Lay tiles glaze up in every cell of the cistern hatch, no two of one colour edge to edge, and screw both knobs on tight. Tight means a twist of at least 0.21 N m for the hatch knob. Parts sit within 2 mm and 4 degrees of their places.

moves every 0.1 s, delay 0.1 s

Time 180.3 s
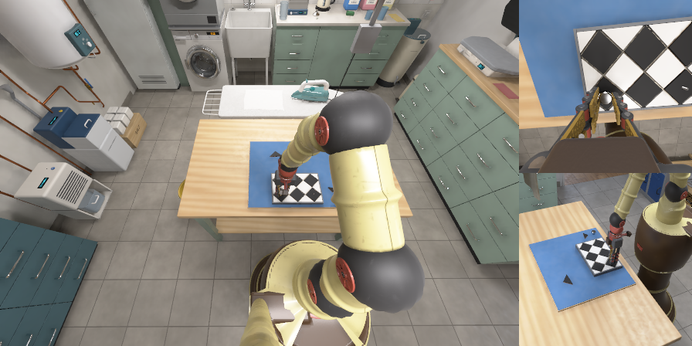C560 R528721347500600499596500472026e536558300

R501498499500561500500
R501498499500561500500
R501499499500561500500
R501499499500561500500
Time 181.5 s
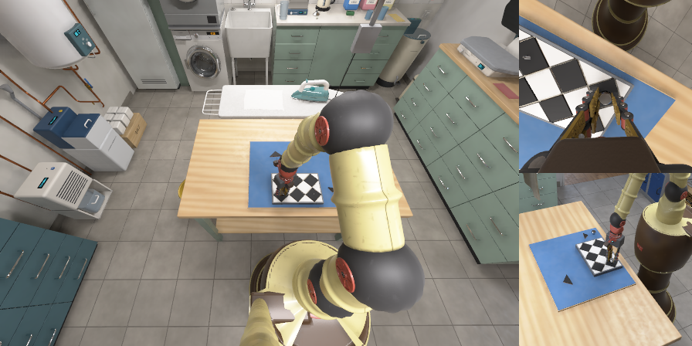C560 R528721347500600500410500456026e536558300

hold
R501498499500500500515
R501498499500500500510
hold
hold
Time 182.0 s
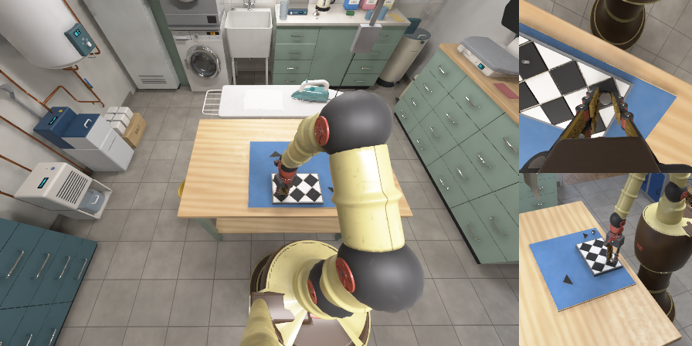C560 R528721347500600500410500456030e536558300

hold
R501499499
R501499499500488500500
R501499499500467500500
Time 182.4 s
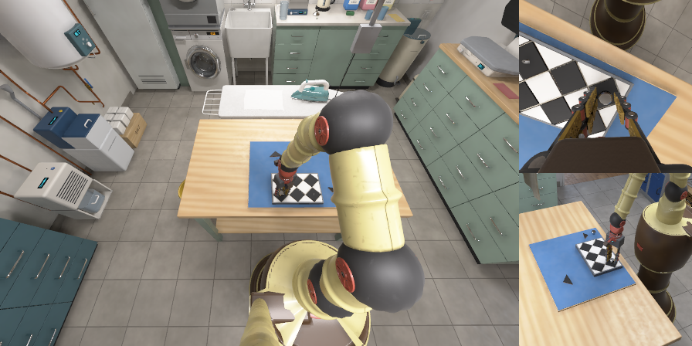C560 R528721347500600500413500451036e536558300

R501498499500451500500
R501498499500445500500
R501498499500444500500
R501499498500444500500
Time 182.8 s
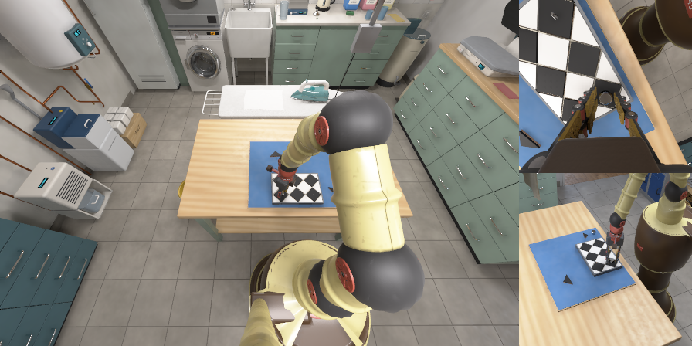C560 R528721347500600500469500405036e536558300

R501499498500444500500
R501499499500444500500
R501498499500444500500
R501498499500444500500
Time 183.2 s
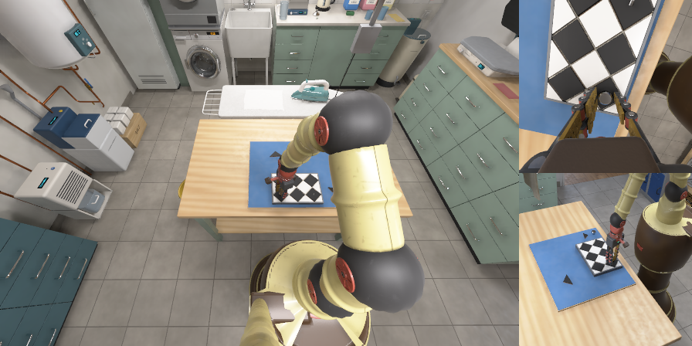C560 R528721347500600500547500412036e536558300

R501498499500444500500
R502499499500445500500
R502499499500445500500
R501499499500444500500
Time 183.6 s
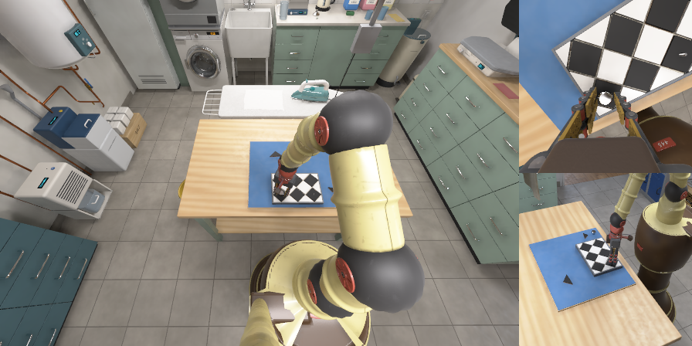C560 R529721347500600500596500472036e536558300

R501498499500444500500
R501498499500444500500
R501498499500444500500
R501499499500444500500
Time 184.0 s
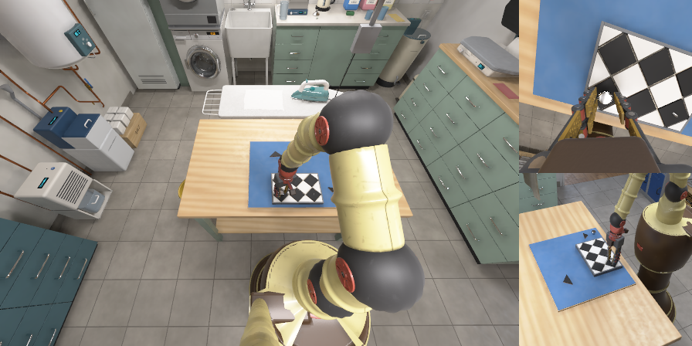C560 R529721347500600500586500550036e536558300

R501499500500444500500
R501499500500444500500
R501498499500457500481
R501498499500478500500
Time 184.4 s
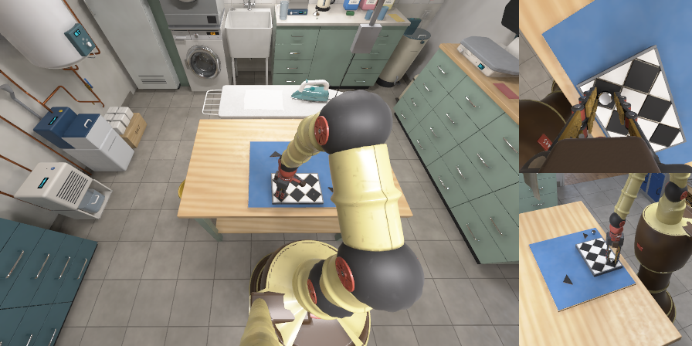C560 R529721347500600499529501596036e536558300

hold
hold
hold
hold
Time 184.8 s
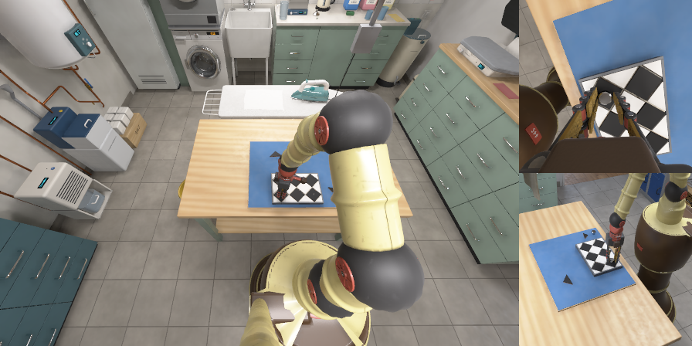C560 R529721347500600499524501597027e536558300

hold
hold
hold
hold
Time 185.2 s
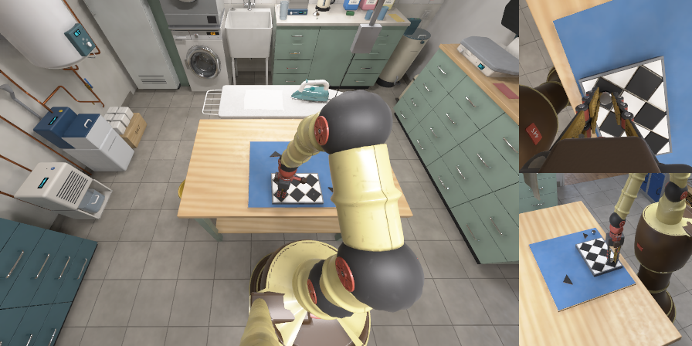C560 R529721347500600499524501597026e536558300

R501498499500513500500
R501499499500536500500
R501499499500553500500
R501499499500560500500
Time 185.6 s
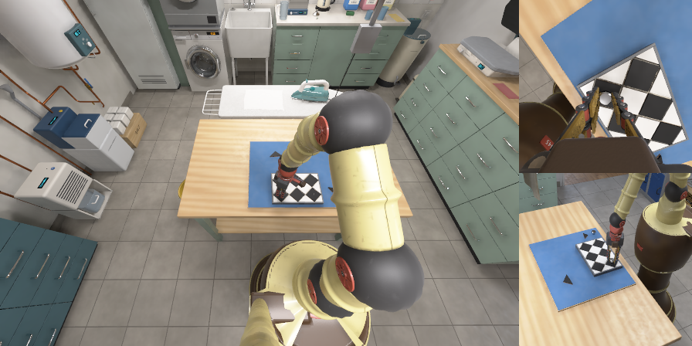C560 R529721347500600499563500578026e536558300

R501499499501561500500
R501499499501561500500
R501499499500561500500
R501499499500561500500
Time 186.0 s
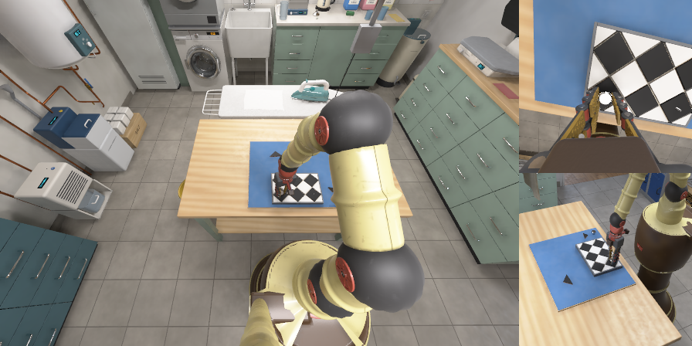C560 R529721347500600499600500502026e536558300

R501499499500560500500
R501498499500560500500
R501498499500561500500
R501498499500561500500
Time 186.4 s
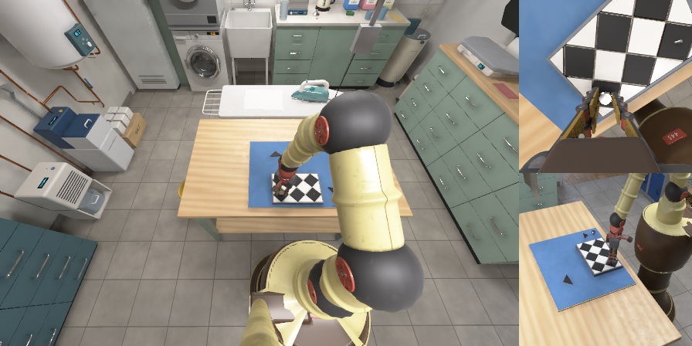C560 R529721347500600499566500425026e536558300

R501498499500561500500
R501499499500561500500
R501499499500561500500
R501498499500561500500
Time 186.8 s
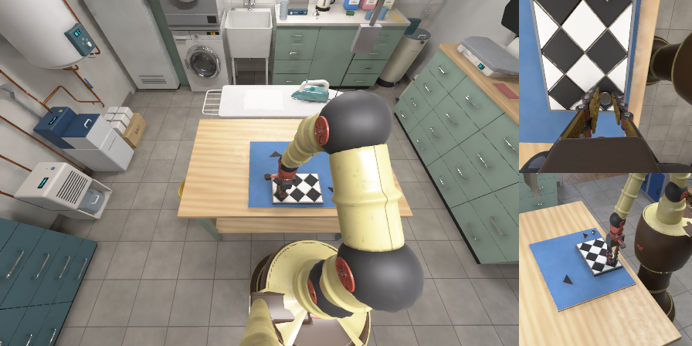C560 R528721347500600500485500401026e536558300

R501498499500555500500
R501498499500545500500
R501498499500535500500
R501498499500527500500
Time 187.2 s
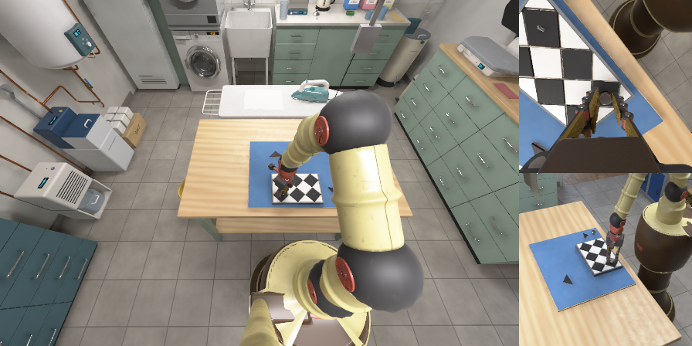C560 R528721347500600500428500431026e536558300

R501498499500520500500
R501498499500515500500
R501498499500511500500
R501498499500508500500
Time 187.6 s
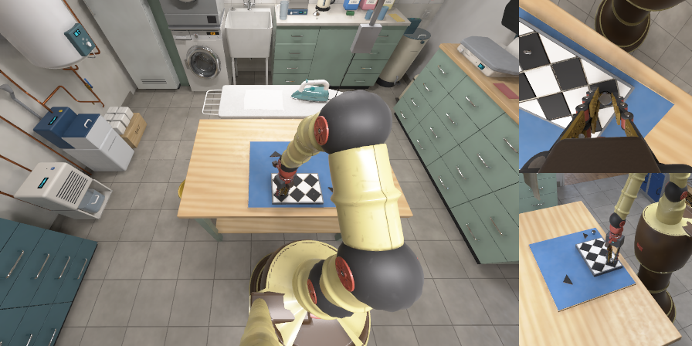C560 R528721347500600499414500449026e536558300

R501497499500506500500
R501497499500506500500
R501497499500505500500
hold
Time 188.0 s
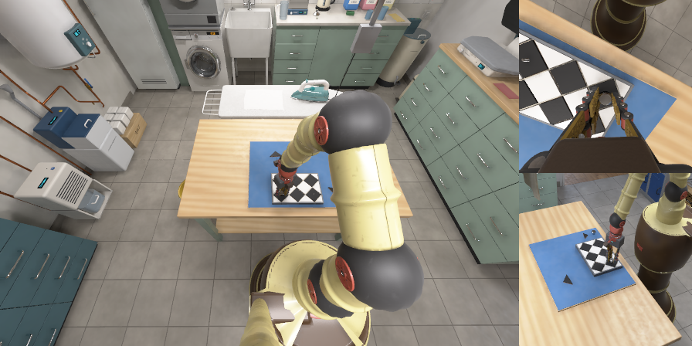C560 R528721347500600499411500455026e536558300

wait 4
R501496499
hold
hold
R501496499501502500500
R501496499501504500500
R501496499500504500500
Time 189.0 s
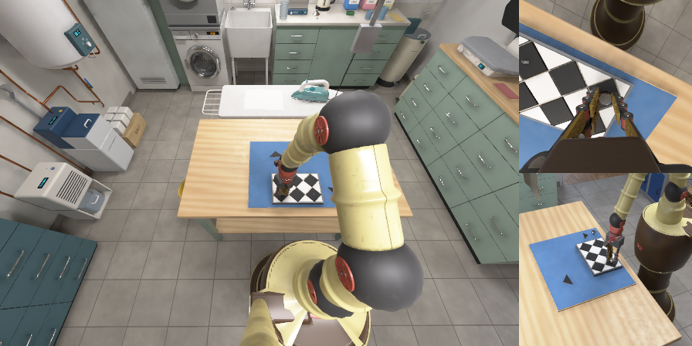C560 R528721347500600500410500457025e536558300

hold
hold
R501496499500501500515
hold
hold
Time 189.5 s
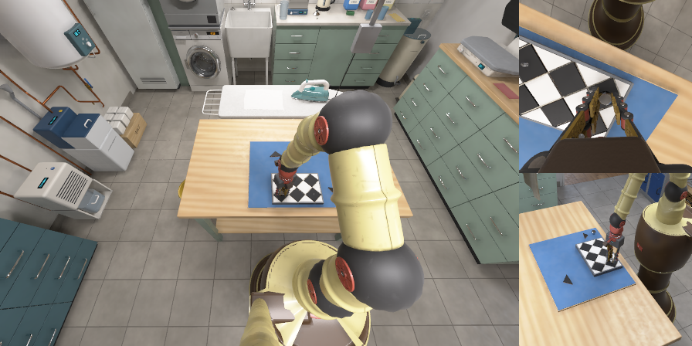C560 R528721347500600499409500459025e536558300

hold
hold
R501499498500500500500
R501498499
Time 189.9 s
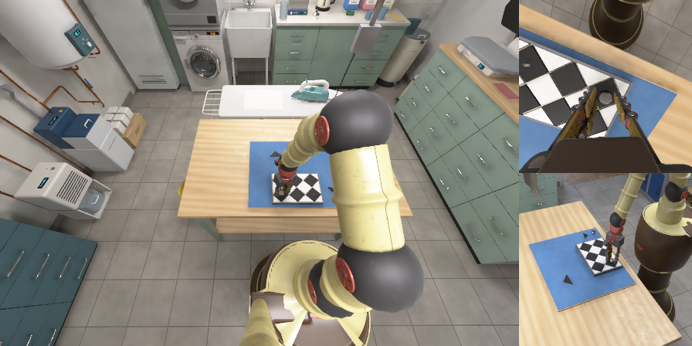C560 R528720347500600499409500459041e536558300

R501488499
R502479499500498500500
R507479498500491500500
R514486497500481500500
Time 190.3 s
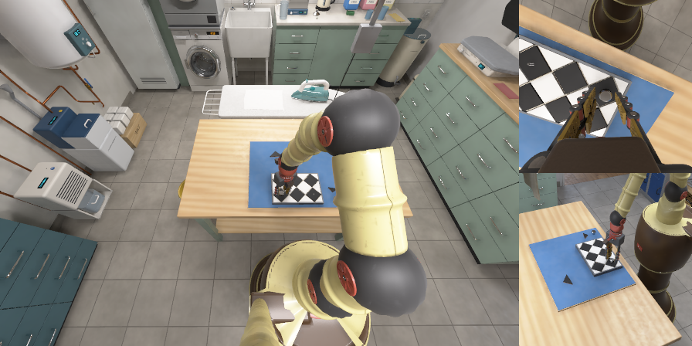C560 R529715347500600500410500457041e537554295

R525493498500466500500
R533497498500454500500
R537499497500448500500
R537498497501447499500
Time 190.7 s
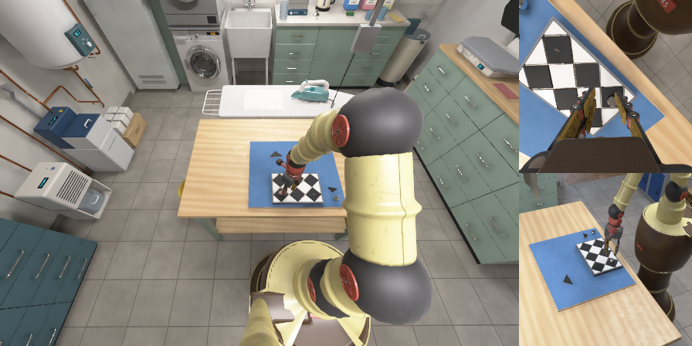C560 R539713346500600500443500418041e544553294

R537498496501446499500
R536498496500446499500
R536499496500447499500
R537499497500447499500
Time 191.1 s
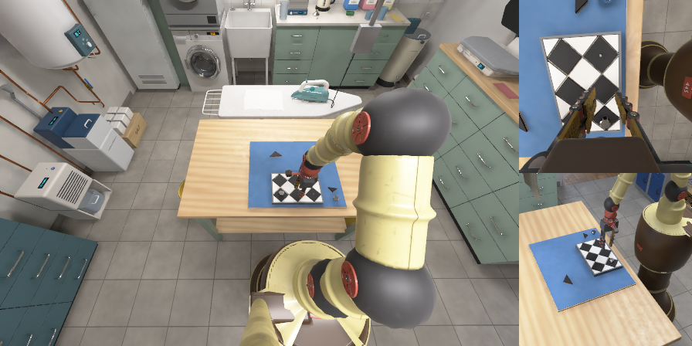C560 R554713345500600500516501401041e551552293

R537499496500446499500
R536498496500446499500
R536498496500447499500
R536498497500447499500
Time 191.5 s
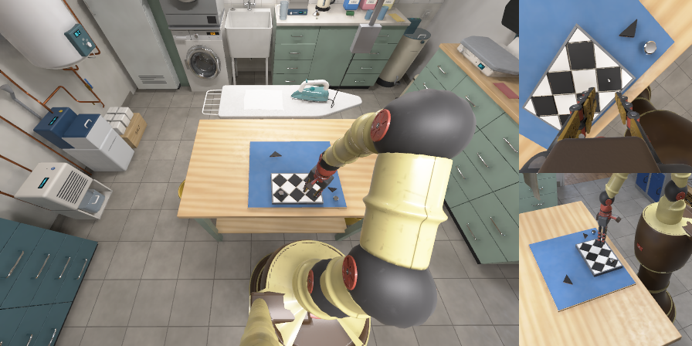C560 R568713343499600500580501440041e558553292

R537499497501447498500
R536499497501446498500
R536499496500446499500
R537498497500445499500
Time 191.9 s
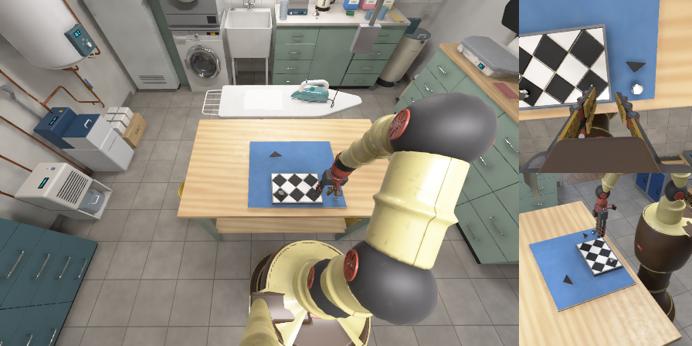C560 R583713342499600500599501512041e565554292

R536501497500447498500
R532507497500452498500
R526512498500461498500
R517514498500473499500
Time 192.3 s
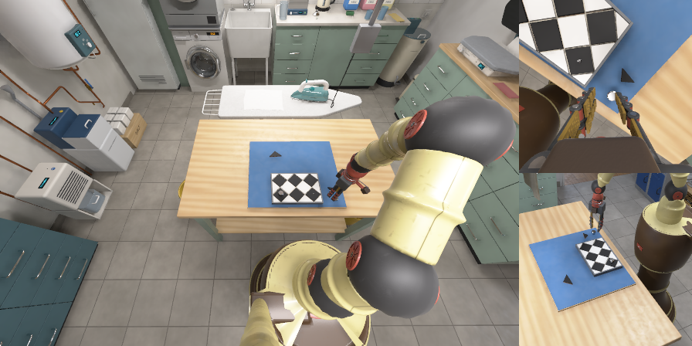C560 R597715341499600499567501574041e572557294

R509511499500485499500
R502505499500494499500
R499500499
hold
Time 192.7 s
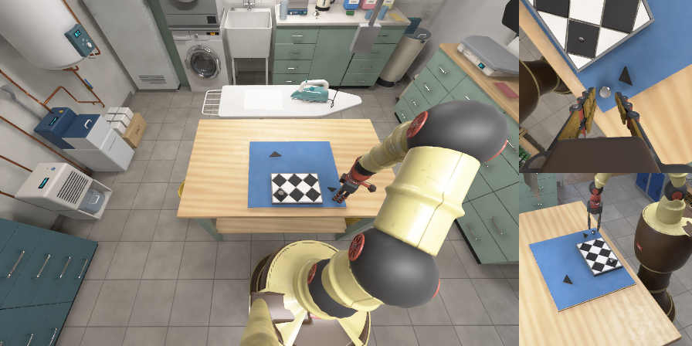C560 R600720341500600499551501586041e574559295

hold
hold
hold
R498500500
hold
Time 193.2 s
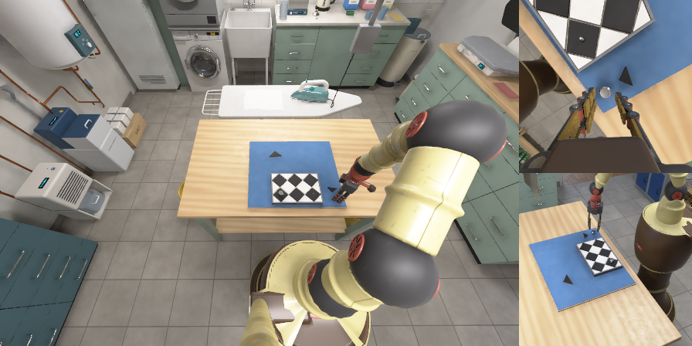C560 R600720341500600499551501586041e574559296

hold
hold
R499506498
R500513497
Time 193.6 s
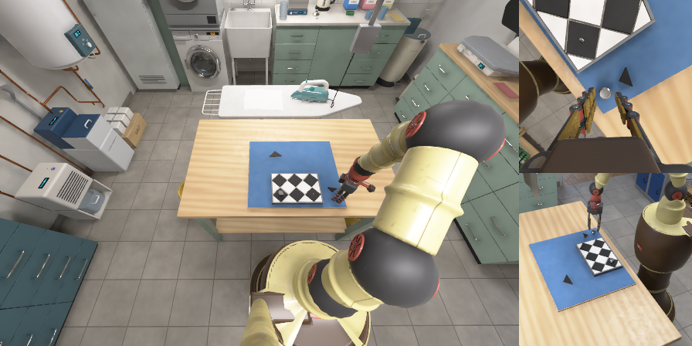C560 R600721341500600500551500586041e575560296

R500515497
R500511499
R499506499
R499502499500499500476
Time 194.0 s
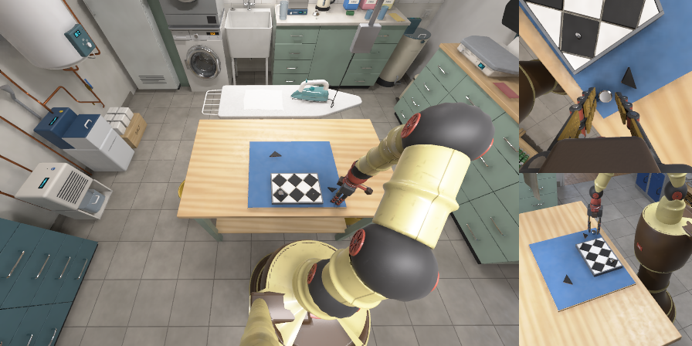C560 R600727340500600499551501586041e576563299

R499499499
hold
hold
hold
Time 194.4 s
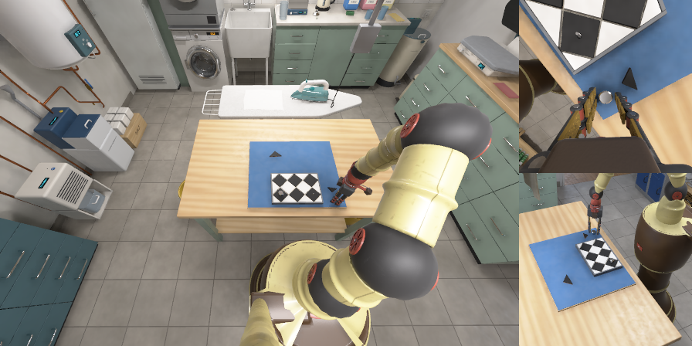C560 R600727340500600499550501586033e577564299

hold
hold
hold
hold
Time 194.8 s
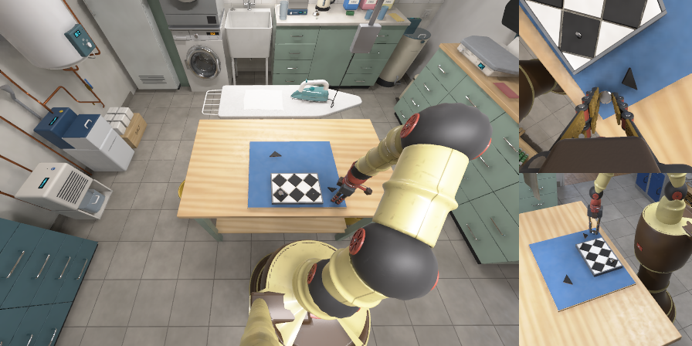C560 R600727340500600499550501586026e577564299

hold
R499497499
R499488499
R498477499501499500500
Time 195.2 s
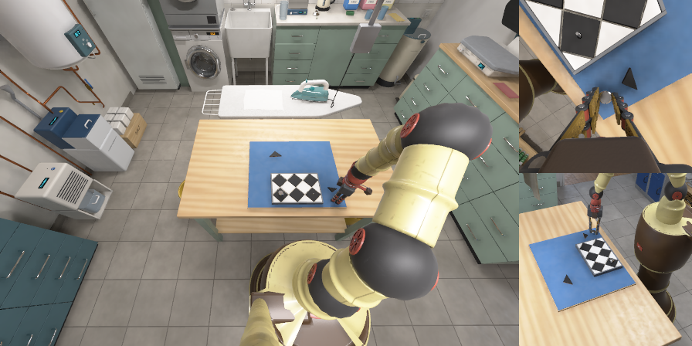C560 R600725340500600499550501586026e576563298

R494464500501492500500
R488460501500483500500
R478470503499469500500
R470485505499457500500
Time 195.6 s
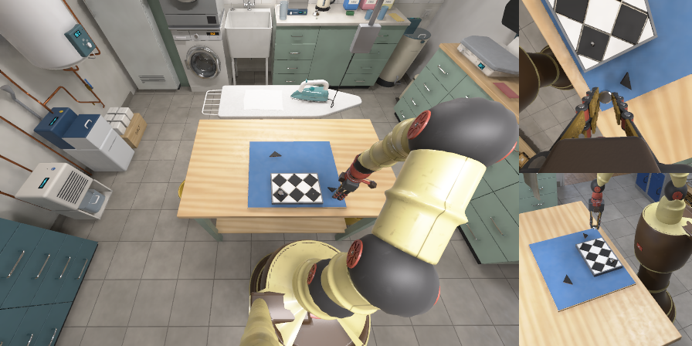C560 R596712342500600500528500596026e569554291

R466496506499451500500
R467498507500451500500
R467499506501451501500
R467501504500452501500
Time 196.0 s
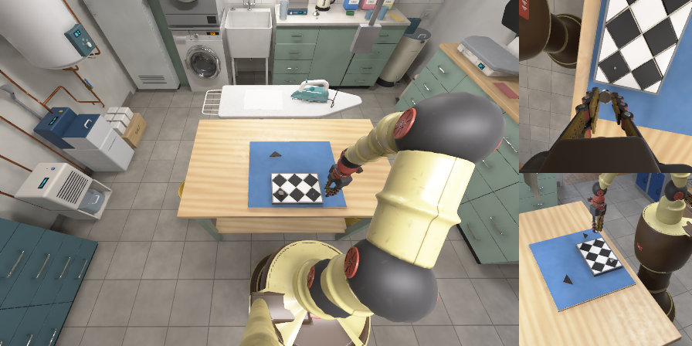C560 R582711344501600499459501591026e563553292

R470505503500456501500
R475509504500462501500
R483511503500474501500
R491510501500485501500
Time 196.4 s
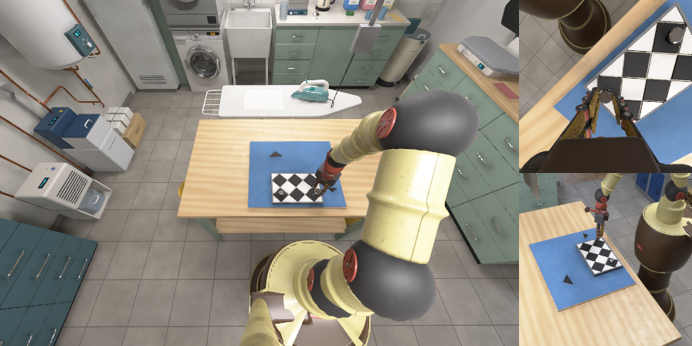C560 R572715347501600499418501558026e559555296

R497505499501493501500
R499501499
hold
hold
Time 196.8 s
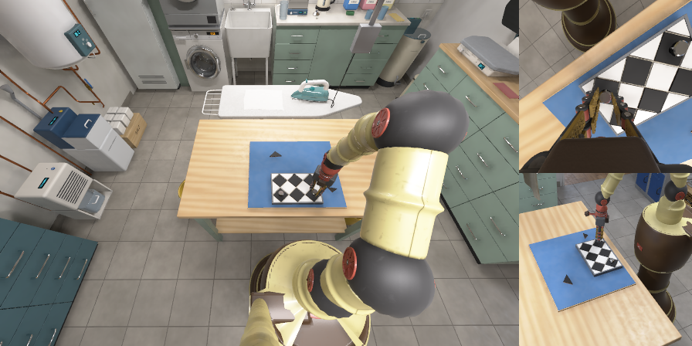C560 R571716347500600500415500552026e558556297

R500501499
R500504500
R500504500
R500503500
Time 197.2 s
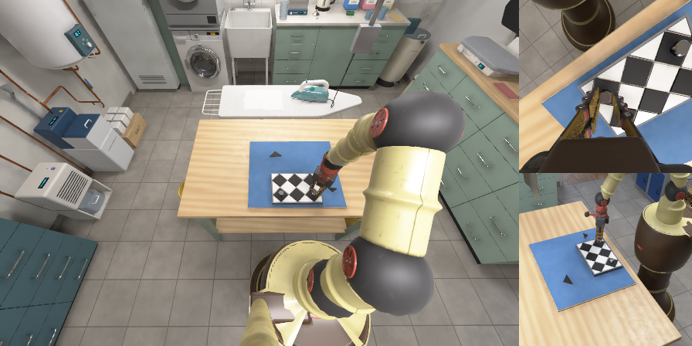C560 R571718347500600499415500553026e559557298

R500503499
R500504498
hold
R499500499
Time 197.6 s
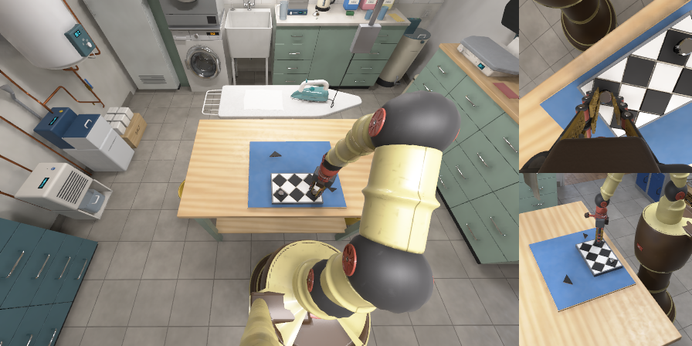C560 R571720347500600500415500552026e559558299

hold
hold
R499499499500524501500
R500499498500549500500
R500499498500561500500
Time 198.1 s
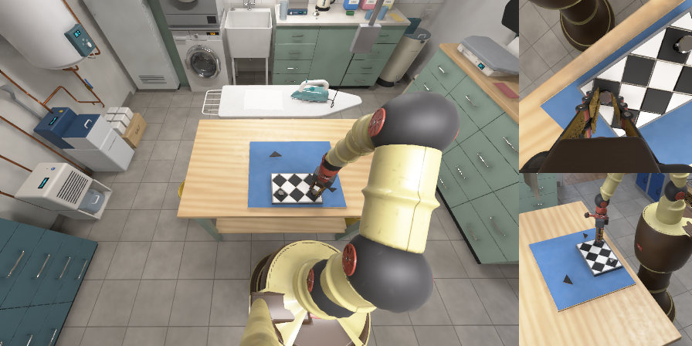C560 R571720347500600500428500570026e559558299

R500499498500561500500
R499499498500561500500
R499499498500561500500
R499499498500562500500
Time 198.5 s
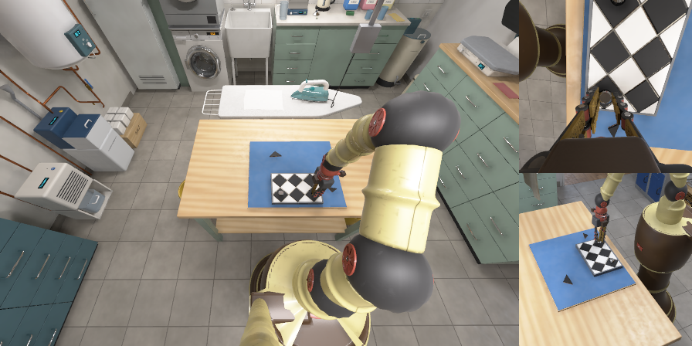C560 R571720346501600499507501600026e559558299

R499499498501562500500
R499499499501561500500
R499499499500561500500
R499499499501561500500
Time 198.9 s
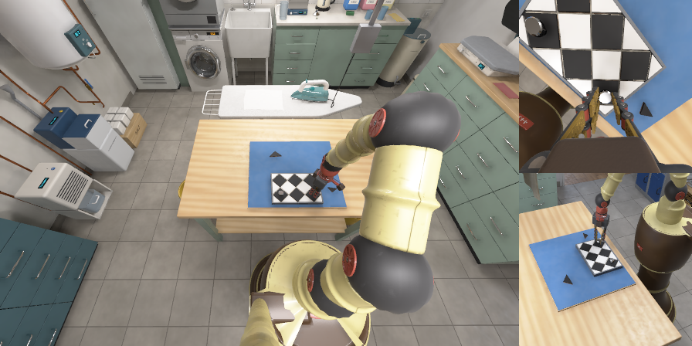C560 R571720346500600499581500558026e559558299

R499499499501561500500
R499499500501561500500
R499499500500561500500
R499499500500561500500
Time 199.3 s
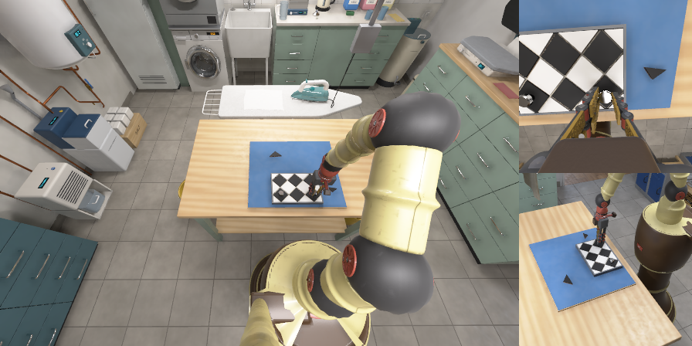C560 R571720346500600499597500475026e559558299

R499499500501561500500
R499499500501561500500
R500499500500561500500
R500499500500561500500
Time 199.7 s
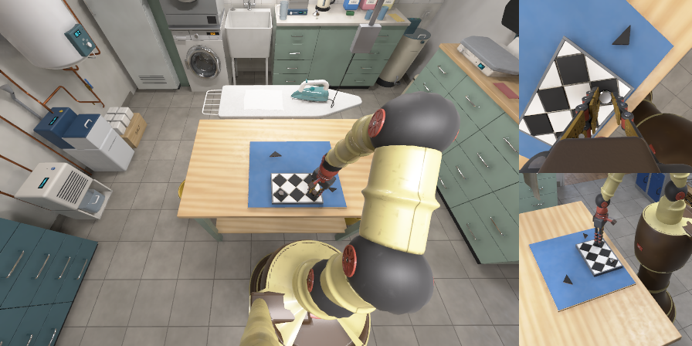C560 R570720346500600499543499410026e559558299

R500499500500561500500
R500499500500561500500
R500499500500561500500
R501499500500561500500
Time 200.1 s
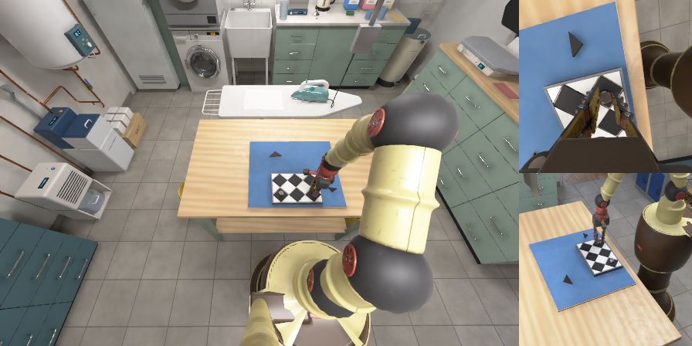C560 R570720347500600499458499409026e559558299

R501499499500561500500
R501499499500561500500
R501499499500557500500
R500499499500537500500
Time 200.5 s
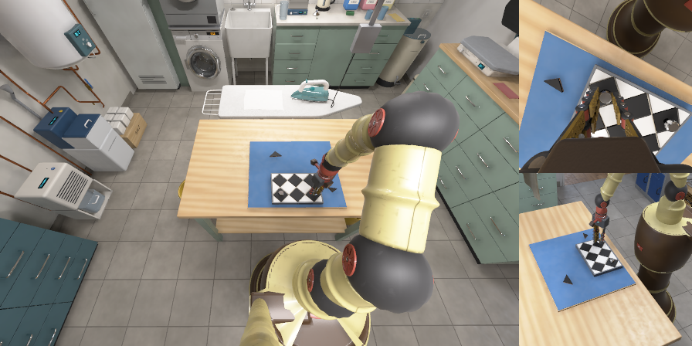C560 R571720347500600500404500474026e559558299

R500499499500515500500
hold
hold
R500499498500500500514
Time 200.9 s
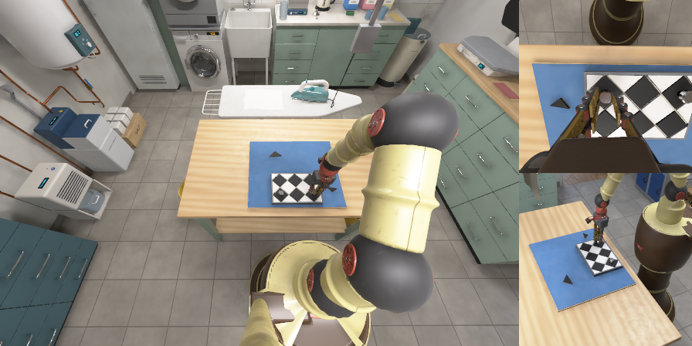C560 R571720347500600500400500496026e559558299

R500499498500500500510
hold
R500499499
hold
hold
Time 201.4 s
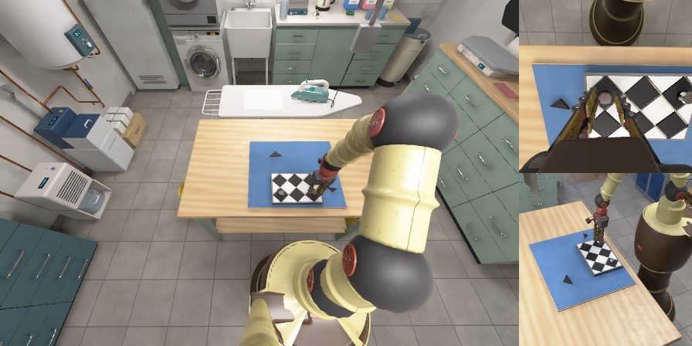C560 R571720347500600500400500496036e559558299

R500499499500496500500
R500499498500476500500
R500498498500453500500
R500498498500441500500
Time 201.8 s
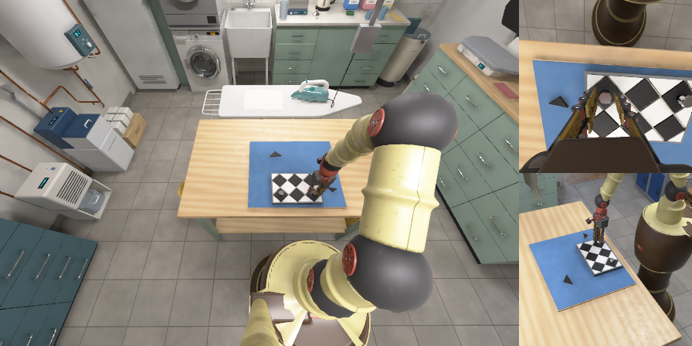C560 R571720347500600499403500474036e559558299

R500498498500439500500
R500499498500439500500
R500499499500439500500
R500499499500439500500
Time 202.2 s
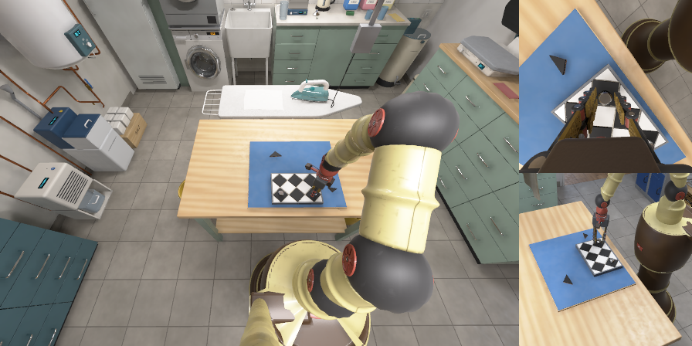C560 R571720346500600499458500409036e559558299

R501498499500439500500
R501498499500439500500
R501498499500439500500
R500499499500439500500
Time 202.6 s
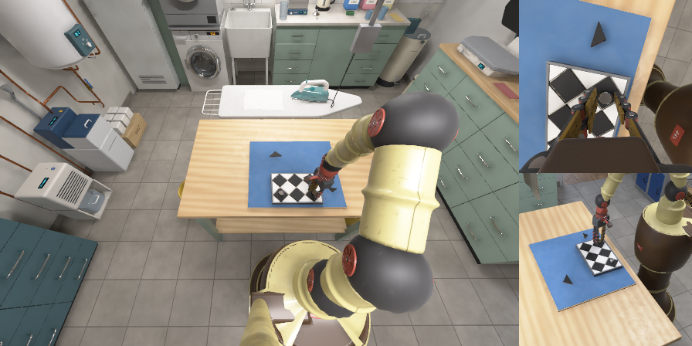C560 R571720346500600500543500410036e559558299

R500499499500439500500
R500499499500440500500
R501498499500440500500
R501498499500439500500
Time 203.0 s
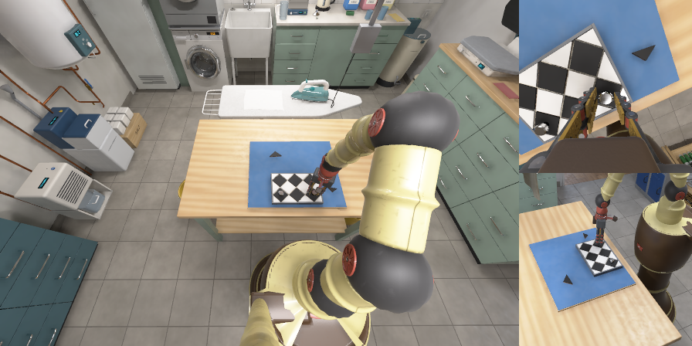C560 R571720346500600500597500475036e559558299

R500498499500439500500
R500499499500439500500
R500499500500439500500
R501499500500439500500
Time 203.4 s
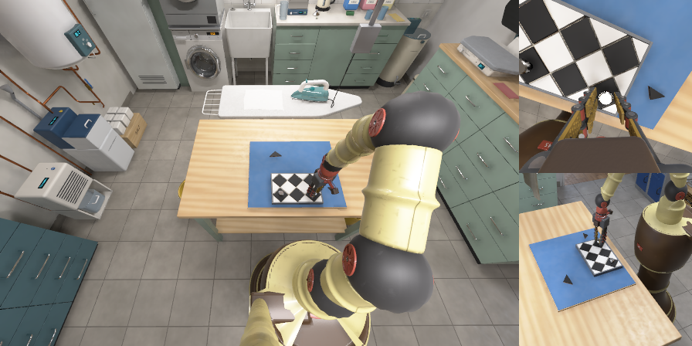C560 R571720346500600500581500558036e559558299

R500498499500439500500
R500498499500439500500
R500499499501439500500
R500499499501439500500
